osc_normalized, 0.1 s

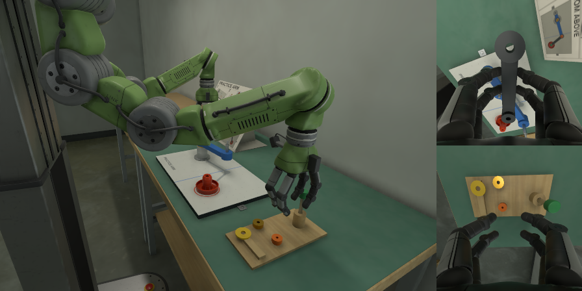R 484 -351 125, 0 0 -100, 99 17 0, 41, tips 19 -29 147, 18 28 146, -18 28 147, -18 -28 147. L 450 229 149, 0 0 -100, 98 -20 0, 19, tips 18 17 146, 18 -18 146, -18 -18 146, -18 18 146. Base. Camera 164 -756 461, 30 88 -38, 95 -32 2

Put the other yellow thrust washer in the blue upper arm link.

[-0.001, 0.003, 0.002, 0.000, 0.000, 0.000, 0.35, 0.000, 0.000, 0.000, 0.000, 0.000, 0.000, 0.000, 0.000, 0.000, 0.000, 0.000, 0.000, -0.001, 0.003, 0.000, 0.000, 0.000, 0.000, 0.93, 0.000, 0.000, 0.000, 0.000, 0.000, 0.000, 0.000, 0.000, 0.000, 0.000, 0.000, 0.000, -0.128, 0.076, -0.001]
